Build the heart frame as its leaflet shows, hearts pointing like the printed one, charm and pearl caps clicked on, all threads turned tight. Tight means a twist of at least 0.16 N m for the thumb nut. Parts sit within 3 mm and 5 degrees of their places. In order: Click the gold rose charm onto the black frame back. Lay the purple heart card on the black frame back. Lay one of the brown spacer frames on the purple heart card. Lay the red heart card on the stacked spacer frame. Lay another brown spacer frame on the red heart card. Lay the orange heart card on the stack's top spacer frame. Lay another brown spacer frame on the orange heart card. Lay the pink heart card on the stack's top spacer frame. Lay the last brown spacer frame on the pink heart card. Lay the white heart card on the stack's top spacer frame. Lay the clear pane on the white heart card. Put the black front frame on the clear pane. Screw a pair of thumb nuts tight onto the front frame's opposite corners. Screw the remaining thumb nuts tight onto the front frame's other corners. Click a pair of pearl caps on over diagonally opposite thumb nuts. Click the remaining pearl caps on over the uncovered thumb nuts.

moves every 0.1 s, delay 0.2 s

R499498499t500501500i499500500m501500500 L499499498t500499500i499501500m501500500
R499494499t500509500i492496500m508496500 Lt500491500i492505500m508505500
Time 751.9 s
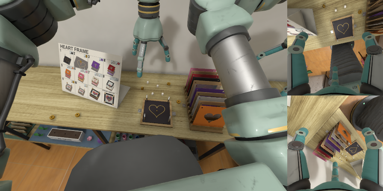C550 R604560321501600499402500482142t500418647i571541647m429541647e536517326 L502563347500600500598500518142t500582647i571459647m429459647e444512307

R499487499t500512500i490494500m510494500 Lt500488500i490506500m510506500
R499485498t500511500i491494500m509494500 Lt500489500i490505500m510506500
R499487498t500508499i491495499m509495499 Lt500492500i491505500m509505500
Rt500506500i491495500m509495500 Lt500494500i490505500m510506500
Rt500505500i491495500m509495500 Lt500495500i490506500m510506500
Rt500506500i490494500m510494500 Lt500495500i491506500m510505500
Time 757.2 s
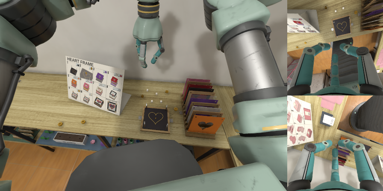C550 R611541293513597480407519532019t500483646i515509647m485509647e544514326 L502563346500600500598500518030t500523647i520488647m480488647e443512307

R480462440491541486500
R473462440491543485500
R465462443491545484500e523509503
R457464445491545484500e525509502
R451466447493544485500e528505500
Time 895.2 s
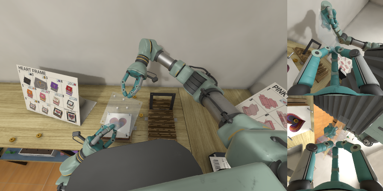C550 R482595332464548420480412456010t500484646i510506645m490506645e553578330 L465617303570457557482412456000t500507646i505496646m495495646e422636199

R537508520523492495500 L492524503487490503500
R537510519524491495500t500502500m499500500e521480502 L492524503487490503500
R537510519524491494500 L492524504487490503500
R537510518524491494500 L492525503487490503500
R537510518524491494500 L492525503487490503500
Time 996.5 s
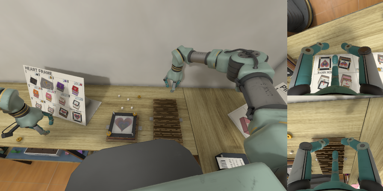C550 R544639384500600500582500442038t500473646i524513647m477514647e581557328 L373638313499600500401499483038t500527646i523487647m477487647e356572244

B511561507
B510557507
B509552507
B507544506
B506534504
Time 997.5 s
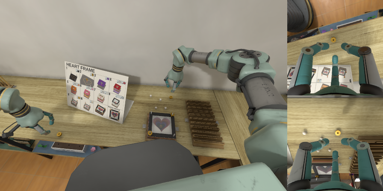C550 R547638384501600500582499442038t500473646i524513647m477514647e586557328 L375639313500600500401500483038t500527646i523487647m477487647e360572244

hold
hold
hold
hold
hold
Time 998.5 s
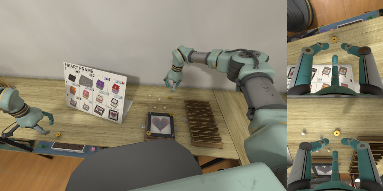C550 R546639384500600500582500442038t500473646i524513647m477514647e583557328 L374638313500600500401500483038t500527646i523487647m477487647e358572244

R505537499 L504537501
R507552499 L506552502
R506556500 L506556502
R505549500 L504549501
R503539499 L503539500
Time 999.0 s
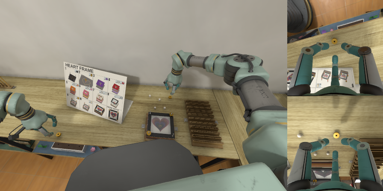C550 R547647384500600499582500442038t500473646i524513647m477514647e582562328 L375647313500600499401500483038t500527646i523487647m477487647e359577245

R502524498 L502524499
hold
hold
hold
hold
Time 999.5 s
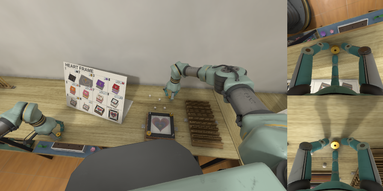C550 R548662384500600499582499442038t500473646i524513647m477514647e578572327 L376662313500600499401500483038t500527646i523487647m477487647e363584246

hold
Rt500505500i496498500m504497500 Lt500495500i496503500m504503500
hold
Rt500505500i496498500m505497500 Li496503500m505503500
Rt500505500i495498500m505497500 Lt500495500i495502500m505502500
Rt500505500i496498500m505497500 Li495502500m505502500
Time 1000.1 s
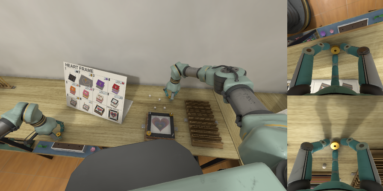C550 R548662384500600500582500442032t500477646i521512647m479512647e578572327 L376662314500600500401500483032t500523646i521488647m479488647e363584247

Rt500505500i496498500m505497500 Lt500495500i495502500m505502500
Rt500505500i496497500m505497500 Lt500495500i495503500m505503500
Rt500501500i499499500m502499499 Lt500498499i497502498m503502498
Rt500504498i494497497m507496496 Lt500494497i492505495m508505495
Rt500509495i489494494m512493493 Lt500490495i487508492m513508492
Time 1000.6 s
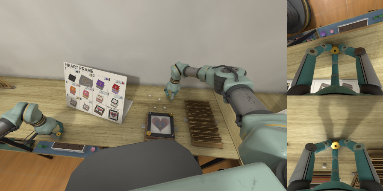C550 R548662384500600500582500442021t500482647i517510647m484509648e578572327 L375662314500600500401500483021t500518647i516491648m484491648e363584247

Rt500512494i486492492m515491491 Lt500490495i486508493m514508493
Rt500509496i488494494m512493494 Li487507493m513507493
Rt500507497i491495495m510494495
hold
hold
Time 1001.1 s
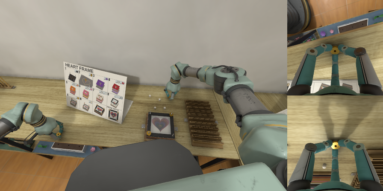C550 R548662384500600500582500442018t500483646i516509646m485509647e578572327 L376662313500600500401500483019t500517646i515492646m485491646e363584246

R500480492 L510481502501493500500
R498464483 L522466504501487500500
R496455467 L541459509501482500500
R495459452 L557464511500480500500
R494466441 L568472514500479500500
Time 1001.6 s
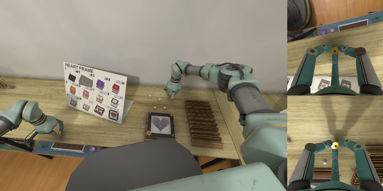C550 R548657381500600500582500442019t500483646i516509646m485509647e581569327 L379657314500600500403500476019t500517646i515492646m485491646e363583246

R493472438500497500500t500509496i489493495m512493494 L573476515500479500500
R493478446500484500500i487493494m513492493 L575479515500479500500
R494484456500469500500t500510495i487492493m514492492 L575480516500479500500e528510548
R495489465499457500500 L575483515500479500500e531507551
R496491470499451500500t500507497i491495496m510495495 L575484516500479500500e536507552
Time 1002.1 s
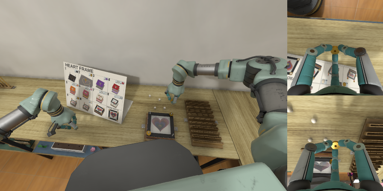C550 R544645361500600501586500449018t500483646i516509646m485508647e596559322 L404647320500600500413500450019t500517646i515492646m485491646e367586257

R496493472499449500500i490495495m510495495 L576487516500479499500e541509551
R497492473500448500500t500509496i489494494m512494494 L576489516500479499500e547512550
R497493472500448500500t500510495i487493493m513493493 L576490516500479499500
R497494472500448500500t500511495m514492493 L577491515500480500500
R496494472499448500500 L577491515500485500500
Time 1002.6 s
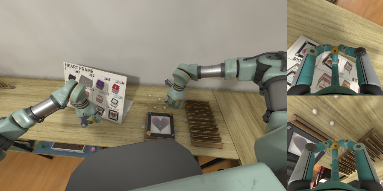C550 R543642350500600500599500510018t500483646i516509646m485509646e599554320 L433642326500600500430500428019t500517646i515492646m485491646e380589276

R496494472500448500500 L577491515
R496494472500448500500 L576491515
R496494473500448500500 L576491516
R496495472500448500500 L576491515
R496494472500448500500 L576491515
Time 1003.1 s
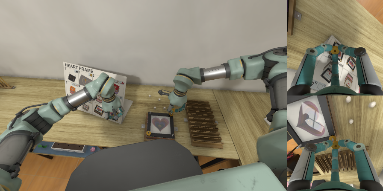C550 R541640340500600500570500571018t500483646i516509646m485508647e601549319 L462639333500600500443500418019t500517646i515492646m485491646e402592293

R495494472500448500500 L576491515
R496494472500448499500 L576491515
R495494472500448499500e497493502 L575491515
R495494472500448500500e499499501 L571491514e571481515
R496494472500448500500e501502500 L552493510e552483510
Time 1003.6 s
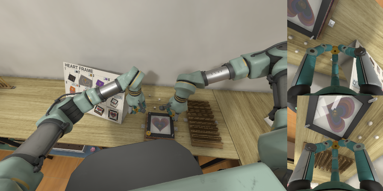C550 R540639330500600500509500600018t500483646i516509646m485508647e600545319 L491637339500600500443499418019t500517646i515492646m485491646e428589305

R496494472500448500500e498498501 L531494505e530486506
R496494472500448500500
R494494472500447499500
R494494473500447499500
R495494473500448499500 L499499499
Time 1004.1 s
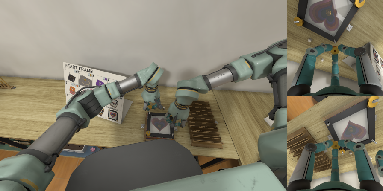C550 R538637320500600500443500582018t500483646i516509646m485508647e599543319 L507635343500600500443500418019t500517646i515492646m485491646e446584309

R496495472500448500500
R497495474500451500500
R497496480499463500500
R498496488 Li486506493
Rt500507497i491495496m510496496
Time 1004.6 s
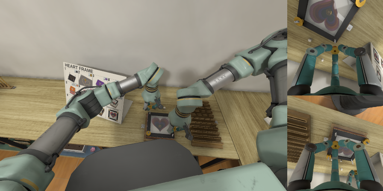C550 R537635310500600500404500528018t500483646i516509646m485508647e594538322 L507635343500600500443500418019t500517646i515492646m485491646e446584309

R499498497500497500500
Rm510496495
Rm511495495
hold
hold
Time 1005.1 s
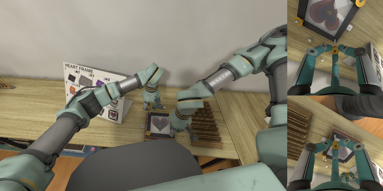C550 R536635308500600500401500515019t500483646i516509646m485509647e592536322 L507635343500600500443500418019t500517646i514491646m485492646e446584309

hold
R498499498 L498498499
R497499498 L497498499
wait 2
Rm510494495 Li487507493m514506493
hold
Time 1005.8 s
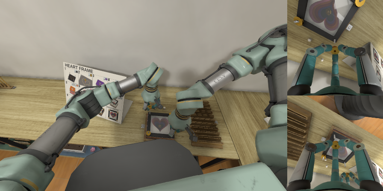C550 R536635308500600500401500515019t500483646i516509646m485509647e592536323 L507635343500600500443500418019t500517646i514491646m485492646e446584309

hold
R502509498 L501510497
R503519497 L502520496
R504523497 L502524495
R502520497 L501520497
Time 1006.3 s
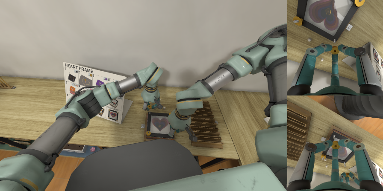C550 R536635308500600500401500515019t500483646i516509646m485509647e591537323 L507635343500600500443500418019t500517646i515491646m485491646e446584309

R501515498 L500515498
R499511499 L499511499
R499508498 L499507499
L499504498
hold
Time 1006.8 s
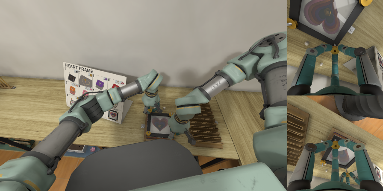C550 R537643307500600500401500515019t500483646i516509646m485509647e591543324 L508643342500600500443500418019t500517646i515491646m485491646e447589306

hold
hold
R499503499 L499503499
R499508499 L499508499
R499511499 L499511499
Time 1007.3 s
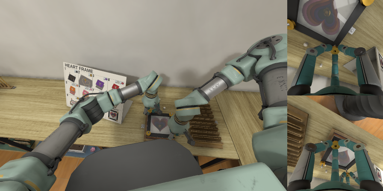C550 R537644307500600500401500515019t500483646i516509646m485509647e591544324 L508645342500600500443500418019t500517646i515491646m485491646e447590306

R499510499500504500500 L499510499501504500500
R499507498500524500500 L499506499501523500500e499494503
R499503498500548500500 L499503499500546500500e496481509
R499500498500567500500t500508496i489495495m511494494 L499500499500565500500
R499499497500577500500 L498499499500574500500
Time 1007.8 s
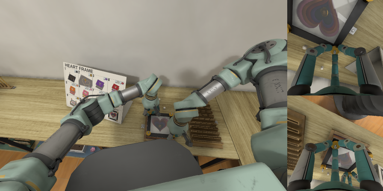C550 R537648307500600500403500526019t500483646i516509646m485509647e591548324 L508649342500600501434500425019t500517646i515491646m485491646e447592305

R499499497500581500500t500509496i488496495m512492494 L498499499500578500500
R499499498500582500500t500510496i487495494m513491493 L498499499500579500500
R499499498500583500500t500511495i486494493m514491492 L499499500500580500500
R499499498500583500500t500510495 L499499500500580500500
R499499498500583500500 L499499500500580500500
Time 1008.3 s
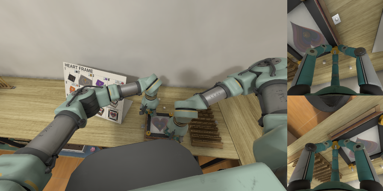C550 R537648307500600499470501595018t500484646i515509646m485509647e598559320 L507649342500600500401500512019t500517646i514490646m484492646e445582309

R499499499500583500500 L499499500500580500500i488509493m514505493
R499499499500583500500 L499499499500580500500
R499499499500583500500 L499499499500580500500
R499499499500583500500 L499499499500580500500
R499499499500583500500 L500499499500580500500e505490502
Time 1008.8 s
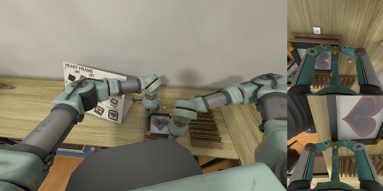C550 R536648307499600500571501571018t500484646i516509646m485509647e603570314 L507649342500600500461500592019t500517646i514491646m485491646e445575312

R499499499500583500500 L500499499500580500500
R499499499500583500500 L500499499500580500500
R499499500500583500500 L500499499500581500500
R499499500500583500500 L500499499500581500500
R500499500500583500500 L500499499500581500500
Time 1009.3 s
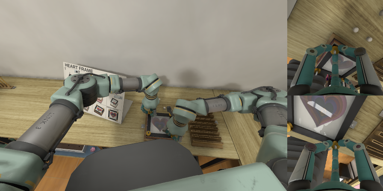C550 R536648307499600500595501470018t500484646i516509646m486509646e606580309 L508649343500600499561501579019t500517646i515491646m485491646e447569313

R500499499500583500500 L499499499500580500500
R500499499500582500500 L499499498500580500500
R500499499500582500500 L499499498500580499500
R500499499500583500500e498518489 L499499498500580499500
R500499499500583500500e498511493 L499499498500580499500
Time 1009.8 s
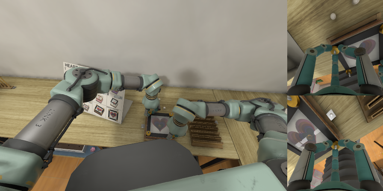C550 R536649308500600501517501401018t500483646i516509646m485509646e606590303 L508649342499600500599501486019t500517646i514491646m485491646e449564314

R500499499500583500500e499505497 L499499498500581500500m515505494
R500499499500583500500i485495493m513490493e500502499 L499499498500581500500
R500499498500583500500e500502499 L499499498500581500500
R500499498500583500500e500501499 L499499499500580500500
R500499498500583500500e501501499 L499499499500580500500
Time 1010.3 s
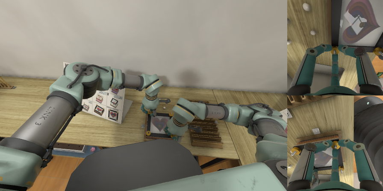C550 R537649308500600500421501439018t500483646i515509646m485509647e606594301 L508649342500600500536500407019t500517646i515491646m485491646e450560314

R500499498500579500500e501500499 L499499499500576500500
R500499499500559500500i487493493m515492492 L499499499500557500500
L499499499500534500500
hold
Rt500506498i491495496m511495495
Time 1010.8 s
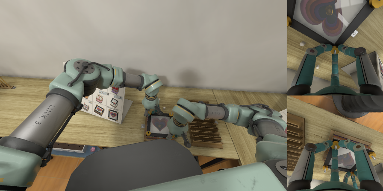C550 R537649307501600500405501532018t500484646i515510646m484508647e606595300 L508649342500600500445500416019t500517646i515491646m485491646e451557315

R499499499500502500500
Ri490495495
Rt500507497m510494495
Rt500505498i492496497m508496497 Lt500493497i490505495m511504495
R499498499t500502499i497499499m503499499 L499498499t500498499i497502499m504501499
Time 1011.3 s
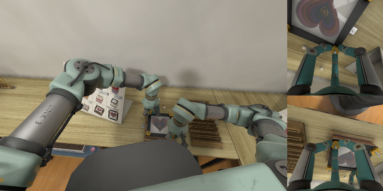C550 R537649307501600500408501540019t500483646i516510646m485509647e606595300 L508649342500600500439500421019t500518646i515491646m485491646e452557315

R498498499t500499500i501500500m499500500 L499497499t500501500i501500500m499500500
R498497499500499500500t500498500i502501500m498501500 Lt500502500i502499500m498499500
R498497499500494500500t500497500i503502500m497502500 L499497499500495500500t500503500i502498500m497498500
R499497499500475500500t500496500i504503500m497502500 L499497499500476499500t500504500i503498500m497498500
R499498499500453500500t500495500i504502500m496503500 L499497499500455499500t500505500i504498500m495497500
R499498499500435500500t500496500 L499498499500437500500t500503500i503498500
R499499499500425500500 L499499499500428500500
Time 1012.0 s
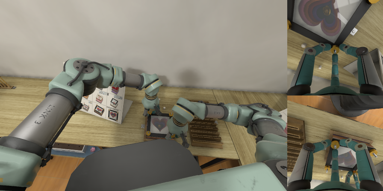C550 R537648307500600500404501529028t500479647i519512647m481511647e605595301 L507648342500600500448500415028t500522646i519489647m482489647e451557315

R499499498500421500500t500499500e501473516 L499499499500424500500i501499500e498511499
R500499498500420500500m499500499 L499498498500422500500
R500498498500419500500 L499498498501421500500
R499498499500419500500 L499499498500421500500
R499498499500419500500 L500499499500421500500
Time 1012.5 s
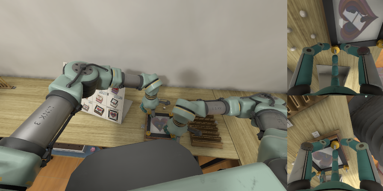C550 R537648307500600500423500436033t500475647i521513647m479513647e606586306 L507648342500600500539500408034t500524646i521488647m478487647e450559314

R499499499500419500500 L499499499500421500500
R499499499500419500500e495473514 L500498499500421500500e497514499
R500499499500419500500 L499499499500421500500
R500498499501419500500 L499498499501421500500
R500498498501419500500 L499499499500421500500
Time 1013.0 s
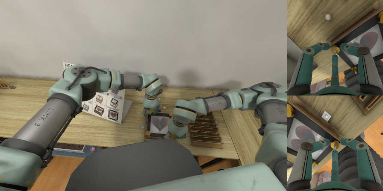C550 R536648307500600500519500402034t500475647i521513647m478513646e605577311 L508648342500600500599500487034t500524646i521488647m478487647e449562314

R499498498500418500500e492471514 L499498498500421500500
R499498499500418499500 L499499498500421500500
R499499499500419499500 L499499498500421500500
R499499499500419500500 L499499499500421500500
R500499499500419500500 L500498499500421500500
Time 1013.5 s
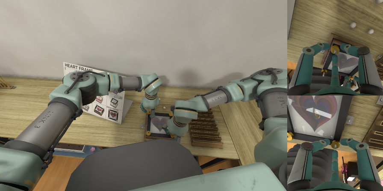C550 R536648307500600500595501470034t500475647i521513647m478513646e602566316 L507648342500600500562500579034t500524646i521488647m478487647e447567313

R500498499500419500500e483469513 L499499499500421500500e498520495
R500498499500419500500 L499498499500421500500
R499498499500419500500 L499499498500421500500
R499499499500420500500e473466514 L499499499500422500500
R500499499500421500500e477472511 L499499498500423500500
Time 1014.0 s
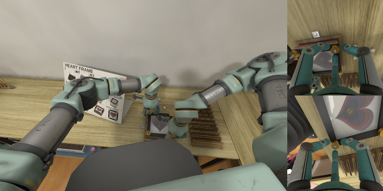C550 R536648307499600500572501569034t500475647i522513647m478513646e596555321 L508648342501600500463501593034t500524646i521488647m478487647e445573312

R500499499500422499500e486484507 L499499498500424500500
R500498498500422499500e493494503 L499498499500425500500
R500499498500422499500e499500500 L500499499500425500500e504512496
R500498498500422500500e499500500 L500498499500425500500
R499499499500422500500 L500499499500424500500
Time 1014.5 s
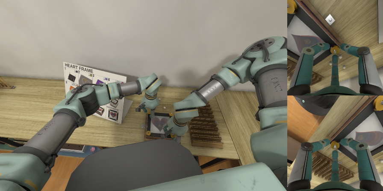C550 R537648307500600499477501597034t500475647i522513647m478513646e589546325 L508648342501600500402501518034t500524646i521488647m478487647e445580310

R499499499500421500500 L499498498500424500500
R499499499500436500500 L499499498500439500500
R499498499500459500500 L498499499500461500500
L499499499500481500500
hold
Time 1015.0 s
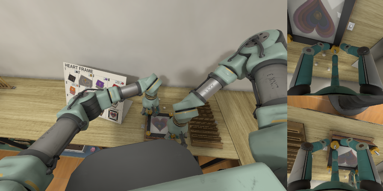C550 R537648307500600500406500535034t500475647i522513647m478513646e585543327 L508648342500600500427500432034t500524646i521488647m478487647e446586308

hold
hold
R499500499t500502500i498499500m501500500 Li499501500m502501500
Rt500505500i496497500m504498500e503505499 L499499499t500496500i496503500m504503500
Ri496497500e506508498 L499500499m504503500
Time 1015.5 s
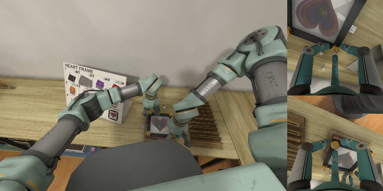C550 R537648307500600499403500525034t500475647i521513647m478513646e583541327 L508648342500600500435500424034t500524646i521488647m478487647e446587307

R500500498t500505500i495497500m504498500e508510497 Li496502500m505503500
R500500498501501500500t500505500i495497500m504498500e507508498 L499500498500501500500t500496501i496502500m505503500
R499500498501506500500t500503500i495497500m504498500e503506499 L499500498500505500500i496502500m505503500
R499499499500525500500t500499500i497499500m499500500 L499499498500524500500t500498500i496502500m505503500
R499500499500547500500t500504498i494497497m504497498 L499499499500546500500t500497498i496502498m504502497
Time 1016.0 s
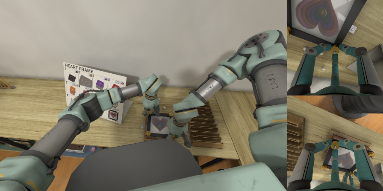C550 R537649307500600500403500526022t500482647i516509647m483510647e585543327 L508649342500600500434500425022t500520647i516491647m484491647e446587307

R499500499500565500500t500510496i490495494m509494495 L499499499500564500500t500493496i492506495m510505494
R500499499500575500500t500510496 L499499499500573500500t500490495i487509492m515507491
R500499499500580500500 L499499498500577500500i487510492m515506492
R500498499500581500500t500508496i489496495m509493495 L499498498500578500500
R500498499500582500500t500509496i488496494m510492495 L499498498500579500500m515505493
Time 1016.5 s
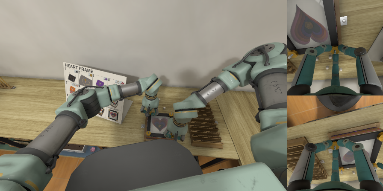C550 R536649307500600499440501580019t500483646i515507646m484510646e591550324 L508649342500600500402500480019t500517646i515490646m485493646e446583309

R500498499500582500500t500510495i486495493m511491494 L499498499500579500500
R500499499500582500500e516527486 L499498499500580500500
R500498499500582500500 L499498499500580500500
R500498498500582500500m511490494 L498498499500580500500
R500498498500582500500 L498498499500579500500i488510493m516504493
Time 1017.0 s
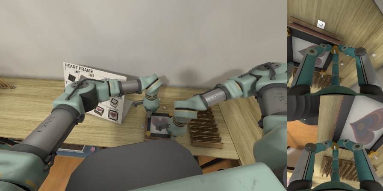C550 R536649307499600499543501590018t500484646i515507646m485510646e600562318 L508649342500600500434500575018t500517646i515490646m485493646e446575311

R500498498500582500500 L498498499500579500500
R500499498500582500500 L498498499500579500500
R500498497500582500500i485496493m510490494 L498498499500580500500
R500498497500582500500 L498498499500580500500
R499498497500582500500 L498498500500580500500
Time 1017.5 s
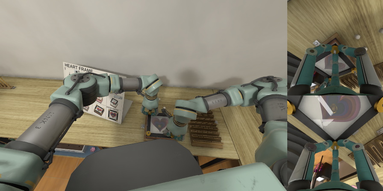C550 R536649308499600500600501505018t500483646i515507646m485510646e604572313 L508649342500600499531501595018t500517646i515491646m485492646e447569313

R499498497500582500500 L498498500500579500500
R499498497500582500500 L499498500500579499500
R499499497500582500500 L499498500500580499500
R499499498500582500500 L499498500500580499500m516503493
R498498498500582500500 L499498500501580500500
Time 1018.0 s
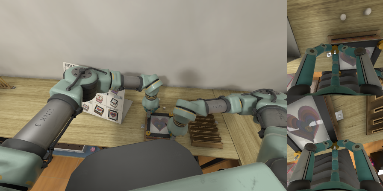C550 R537649307500600501551501414018t500483646i514507646m484509646e606582308 L507649342499600499598501521018t500517646i515491646m486492646e449563314

R498498498500582500500 L499498500501580500500e503496500
R498498498500582500500 L500498499501580500500
R499498499500582500500e498518489 L500498499500580500500
R499498499500582500500e499510494 L500498499500580500500
R499498500500582500500e500504498 L500498499500579500500
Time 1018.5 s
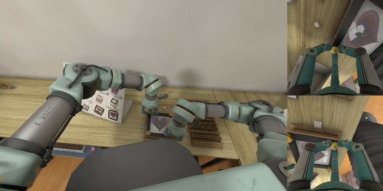C550 R537649307501600500448500415018t500483646i513507646m483509646e606592302 L507649342499600500566501425018t500517646i516491646m486492646e450560314

R499499500501582500500e500502499 L500499498500579500500
R499498500501582500500e500501500 L500498498500580500500
R499498500501579500500e500500500 L500498498500576500500
R499498500500559500500 L500499498500557500500
Lt500492497i485509492m514505493
